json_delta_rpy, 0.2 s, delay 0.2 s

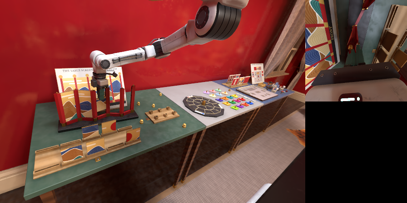R 743 289 160, 0 0 -100, -96 -28 0, 4. Base. Camera -22 456 570, 72 -51 -47, -52 -85 13

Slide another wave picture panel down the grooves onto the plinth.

{"arm": {"grip": 0.00}}
